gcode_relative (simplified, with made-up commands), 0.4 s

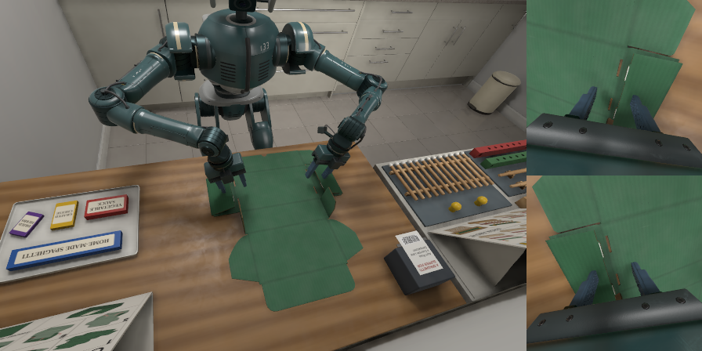R 474 -113 43, 2 27 -96, 3 96 27, 59. L 481 181 41, 0 -25 -97, 2 97 -25, 60. Base. Camera 957 -220 712, -59 25 -77, 27 96 10

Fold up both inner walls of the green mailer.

T1 G91 G1 X-2.0 Y-57.2 Z36.8 A0.0 B0.0 C0.0 S59.5
T2 G91 G1 X0.2 Y56.2 Z37.2 A0.0 B0.0 C0.0 S60.4
